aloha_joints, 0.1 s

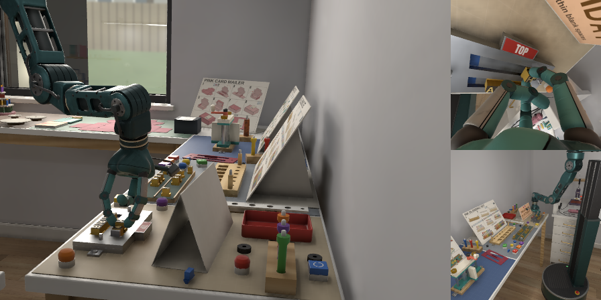R joints 52 22 71 14 -101 65, 325 -358 40, -19 -36 -91, -38 -83 41, 26, tips 0 29 107, 14 8 154, -15 9 155. Torso joints 831. Base. Camera 282 -1251 372, 27 94 -20, 96 -27 4
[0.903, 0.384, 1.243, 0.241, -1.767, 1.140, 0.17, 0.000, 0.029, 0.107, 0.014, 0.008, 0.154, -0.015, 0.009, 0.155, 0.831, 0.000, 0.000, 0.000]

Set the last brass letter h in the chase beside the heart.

[0.904, 0.385, 1.223, 0.240, -1.749, 1.134, 0.07, 0.000, 0.030, 0.106, 0.000, 0.000, 0.147, -0.004, 0.003, 0.150, 0.831, 0.000, 0.000, 0.000]
